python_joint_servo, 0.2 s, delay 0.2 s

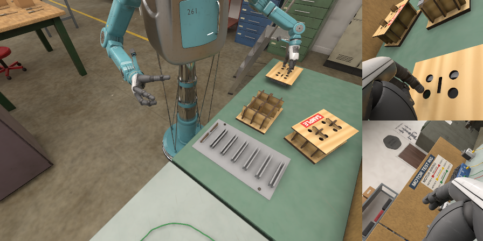R joints -35 24 13 122 22 6 102, 382 -329 1227, 76 63 16, 65 -76 -4, 96, tips 15 -12 123, 21 106 124, 4 106 125. L joints -16 53 10 60 103 -55 -85, 275 572 952, 0 0 -100, -85 52 0, 44, tips 15 -6 124, 16 -87 125, 6 -44 74. Torso joints 553. Base. Camera 830 -488 1587, -59 31 -74, 48 87 -2
right.servo_j([-0.602, 0.415, 0.232, 2.136, 0.388, 0.111, 1.783])
right.gripper.move(0.096)
right.move_thumb(0.015, -0.012, 0.123)
right.move_index(0.021, 0.106, 0.124)
right.move_middle(0.004, 0.106, 0.125)
left.servo_j([-0.287, 0.925, 0.182, 1.052, 1.805, -0.961, -1.487])
left.gripper.move(0.044)
left.move_thumb(0.015, -0.006, 0.124)
left.move_index(0.016, -0.087, 0.125)
left.move_middle(0.006, -0.044, 0.074)
torso.move(0.553)
base.move(0.000, 0.000, 0.000)

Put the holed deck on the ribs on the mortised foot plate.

left.servo_j([-0.196, 0.884, 0.144, 0.930, 1.793, -0.979, -1.571])
